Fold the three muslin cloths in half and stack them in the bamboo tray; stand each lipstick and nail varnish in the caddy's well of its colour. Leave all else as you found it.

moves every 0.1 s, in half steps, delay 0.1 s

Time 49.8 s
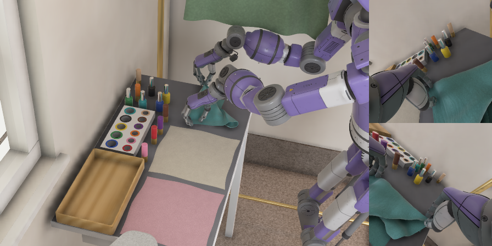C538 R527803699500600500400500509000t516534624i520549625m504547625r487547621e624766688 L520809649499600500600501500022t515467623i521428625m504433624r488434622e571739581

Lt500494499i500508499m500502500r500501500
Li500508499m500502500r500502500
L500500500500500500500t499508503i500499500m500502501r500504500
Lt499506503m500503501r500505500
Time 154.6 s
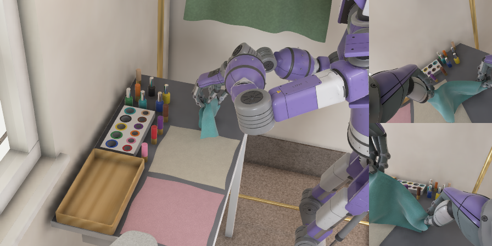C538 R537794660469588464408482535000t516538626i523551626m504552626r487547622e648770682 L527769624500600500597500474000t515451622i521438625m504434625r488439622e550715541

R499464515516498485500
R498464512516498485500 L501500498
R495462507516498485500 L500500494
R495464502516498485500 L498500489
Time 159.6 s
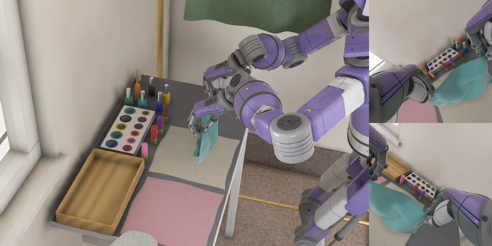C538 R532770631500600500403500526000t516538626i523551626m504552626r487547622e600754677 L523769587500600500597500474000t515451622i521438625m504434625r488439622e568708508

B506510500
B508514500
B511519501
B514524501
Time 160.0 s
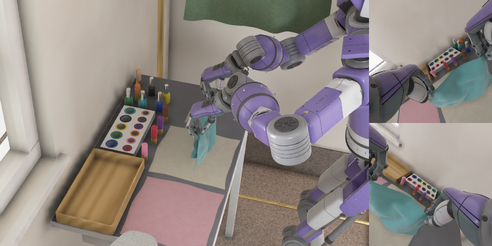C538 R529770628500600500403500526000t516538626i523551626m504552626r487547622e597754674 L520769584500600500597500474000t515451622i521438625m504434625r488439622e565708505

B516527501
B517531500
B519533501
B521536501
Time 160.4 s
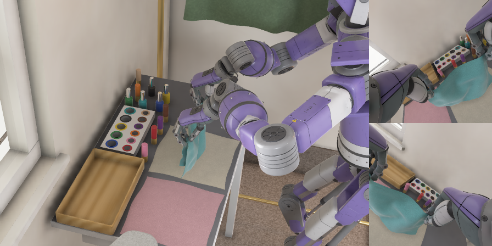C538 R521770620500600500403500526000t516538626i523551626m504552626r487547622e588754665 L513769576500600500597500474000t515451622i521438625m504434625r488439622e556708496

B521537501
B522539501
L501500498 B522539501
B523539501
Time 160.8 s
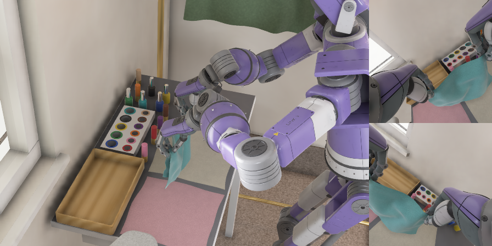C538 R507771606500600500403500525000t516538626i523551626m504552626r487547622e575754652 L499769562500600500597500475000t515451622i521438625m504434625r488439622e544708483

B523539501
B521537501
B520535500
B519533500
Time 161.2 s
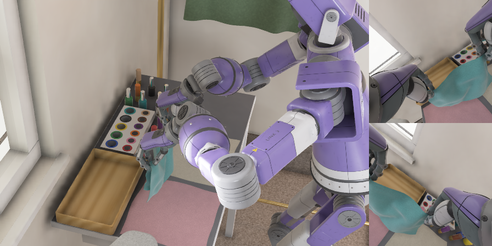C538 R493771592500600500403501525000t516538626i523551626m504552626r487547622e562754639 L485769548500600500597500475000t515451622i521438625m504434625r488439622e531708470

B518531501
B516528501
B514524501
B512520500
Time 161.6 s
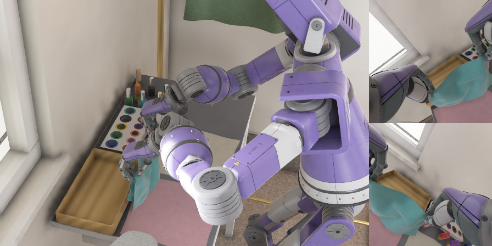C538 R484771582500600500403500525000t516538626i523551626m504552626r487547622e551754628 L476769538500600500597500475000t515451622i521438625m504434625r488439622e520708459

B508515500
B506510500
B503505500
hold
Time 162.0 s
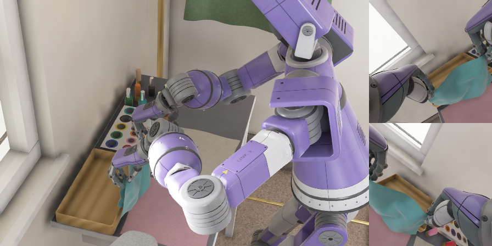C538 R477771576500600500403500525000t516538626i523551626m504552626r487547622e546754623 L469769532500600500597500475000t515451622i521438625m504434625r488439622e515708453

hold
hold
hold
hold
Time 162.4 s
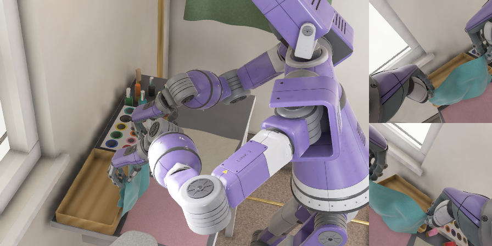C538 R478770576500600500403500525000t516538626i523551626m504552626r487547622e545754622 L469769532500600500597500475000t515451622i521438625m504434625r488439622e515708453

hold
hold
hold
hold
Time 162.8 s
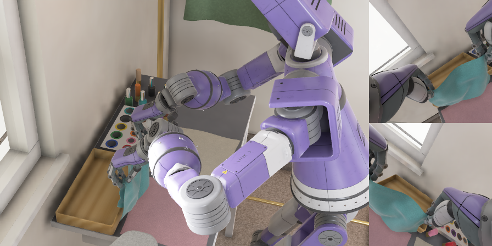C538 R477770576500600500403500525000t516538626i523551626m504552626r487547622e545754622 L469769532500600500597500475000t515451622i521438625m504434625r488439622e515708453

hold
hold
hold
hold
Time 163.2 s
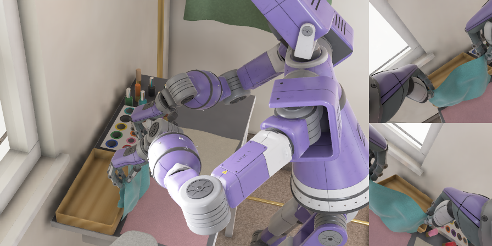C538 R477770575500600500403500525000t516538626i523551626m504552626r487547622e545754622 L469769532500600500597500475000t515451622i521438625m504434625r488439622e515708453

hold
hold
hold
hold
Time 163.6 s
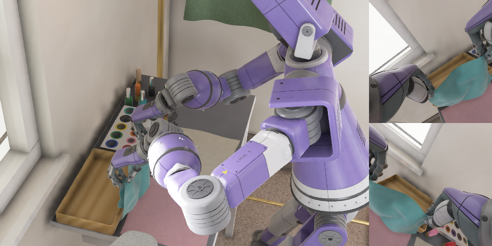C538 R477770575500600500403500525000t516538626i523551626m504552626r487547622e545754622 L469769532500600500597500475000t515451622i521438625m504434625r488439622e515708453

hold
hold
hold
R503506499 L503506497
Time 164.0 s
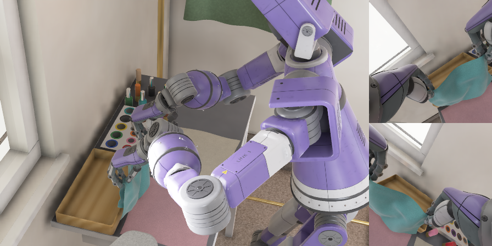C538 R477770575500600500403500525000t516538626i523551626m504552626r487547622e545754622 L469769532500600500597500475000t515451622i521438625m504434625r488439622e515708453

R506514496 L505514493
R508524495 L505522491
R508528495 L505526491500502500500
R507530494500502500500 L503530493
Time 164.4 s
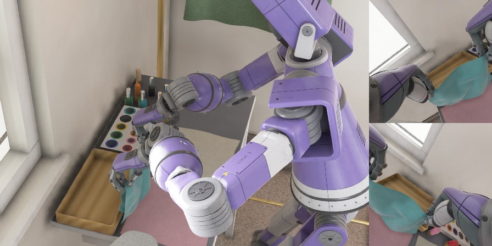C538 R479774575500600500403500525000t516538626i523551626m504552626r487547622e547755622 L470772530500600500597500475000t515451622i521438625m504434625r488439622e515709453

R502528494 L500532494
R496524499501502503500 L493528497500500504500
R489520502502500505500 L485524501
R481518506502500505500 L476522506502500505500
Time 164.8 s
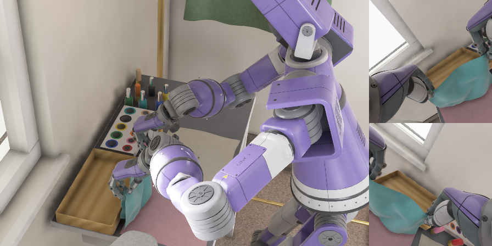C538 R478779574499600500403499526000t516538626i523551626m504552626r487547622e549757622 L469778529499600500597501474000t515451622i521438625m504434625r488439622e516711452

R474516507502500505500 L469520508502500505500
R469514508502500507500 L463518507502500507500
R469514508 L462518509502500507500
R469516508500500506500 L464520510502500507500
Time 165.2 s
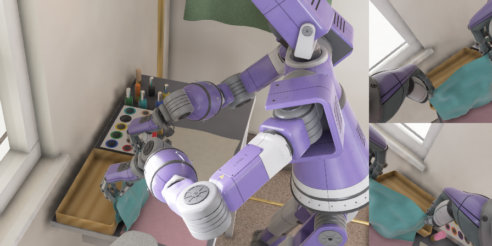C538 R473783575495600502404495526000t516538626i523551626m504552626r487547622e549757622 L463782531495600501596505474000t515451622i521438625m504434625r488439622e515714455

R469518508502500507500 L469520509502500507500
R472520506502500507500 L471520508502500505500e488508515
R473520509502500507500 L472522506502500505500e490508515
R473520509502500507500 L472520506502500507500
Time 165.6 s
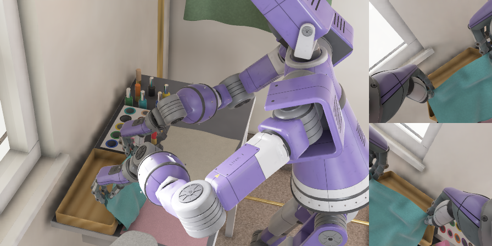C538 R467787577491600503404491526000t516538626i523551626m504552626r487547622e548757621 L456787533491600503596509474000t515451622i521438625m504434625r488439622e512716458

R471520508502500507500 L471520508502500507500
R471524508502500507500 L471524508502500507500
R471522508502500507500 L472520506502500507500
R472520506502500507500e492494499 L472520506502500507500
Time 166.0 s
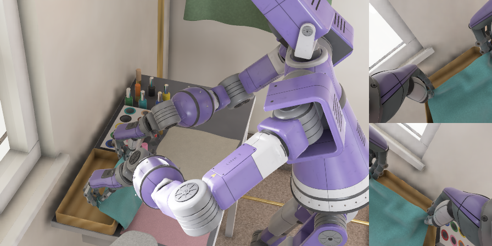C538 R461791579487599504404487526000t516538626i523551626m504552626r487547622e548756620 L450791534487599504596513474000t515451622i521438625m504434625r488439622e511719462

R470520506502500507500 L471522508502500507500
R471520508500500506500 L471520508502500505500
R471522508500500506500 L471522508502500505500
R471520508502500505500 L471520508502500507500
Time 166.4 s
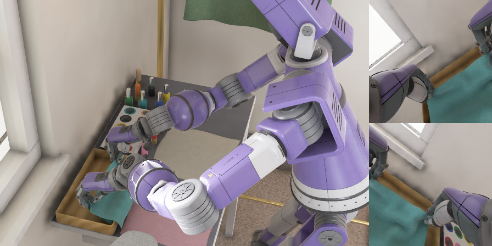C538 R454795580483598504405482526000t516538626i523551626m504552626r487547622e546755619 L443795536483598505595518474000t515451622i521438625m504434625r488439622e509723465

R469520508502500505500 L471522508
R469520508 L469520508500500504500
R471522508500500504500 L469520508
R471522508 L471520508501500503500e488508525
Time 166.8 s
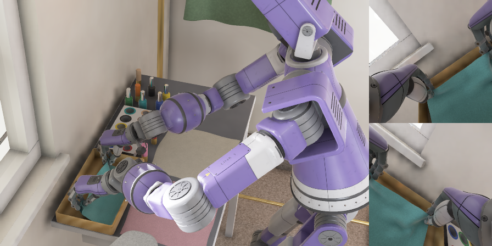C538 R449799582480598506406479525000t516538626i523551626m504552626r487547622e544754617 L438799537480598505594521474000t515451622i521438625m504434625r488439622e508726470

R474520507 L473522509
R476520506 L476522506
R481518506 L483520506
R488516504 L488514504
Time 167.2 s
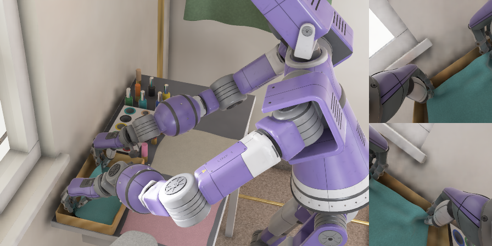C538 R442804583479598506406478525000t516538626i523551626m504552626r487547622e541753614 L432804539479598506594522475000t515451622i521438625m504434625r488439622e506728475

R492510503 L491510501
hold
R497502501
Lr500501500
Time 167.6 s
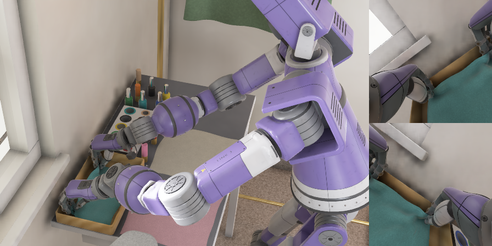C538 R441806584479598506406478525000t516539626i523551626m504550625r487547622e540752612 L430806539479597506594522475000t515451622i521438625m504435624r488439622e505730478

hold
hold
R501492498 L500492500
R503484499 L502484501
R504472500 L504472500
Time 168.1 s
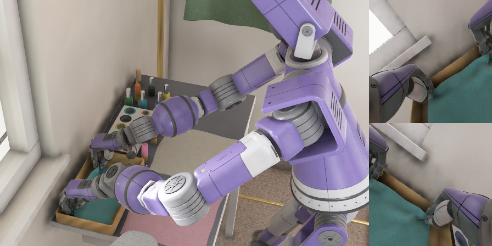C538 R441805584479597506406478525000t516539626i523551626m504550625r487547622e540752612 L430805539478597506594522474000t515451622i521438625m504434625r488440622e505729477

R506464500499500497500 L509464499499498497500
R507456498 L511456498500498496500
R510454497500500496500e497490520 L513454499500500496500
R512454496500498496500 L515454495500500496500
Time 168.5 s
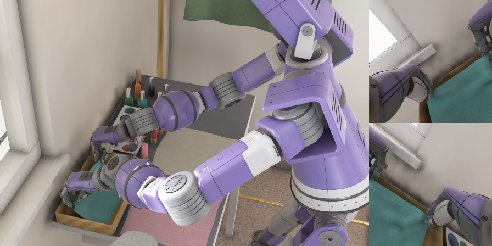C538 R442797584480598505406479526000t516539626i523551626m504550625r487547622e540752615 L432797539480598505595521475000t515451622i521438625m504434625r488440622e505726474

R514454497498500495500 L517452496498500495500e497464480
R517454496498500495500 L519454494498500495500e499464480
R519452494498500493500 L521454495498500493500
R524454494498500493500 L524454494498500493500
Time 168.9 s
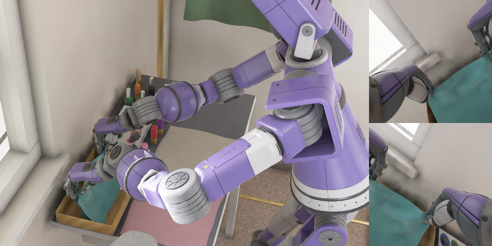C538 R446787583483598504405483525000t516539626i523551626m504550625r487547622e540750618 L436787538483598504595517475000t515451622i521438625m504434625r488440622e505719470

R526458493498500493500 L526456493498500493500
R529456492498500493500 L528456494498500493500
R529458492498500493500 L529458492498500493500
R531464491498500493500 L531464492498500493500
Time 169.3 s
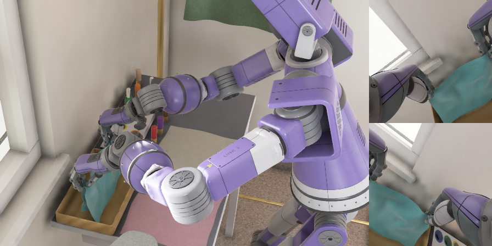C538 R451779581487599503404487526000t516539626i523551626m504550625r487547622e539749620 L441779537487599503596513475000t515451622i521438625m504434625r488440622e506714465

R533470491498500493500 L533470491498500493500
R536476490498500493500 L534474489498500493500
R538478491498500493500e501498509 L538476489497502492500
R543478488498500493500 L543480488497500492500
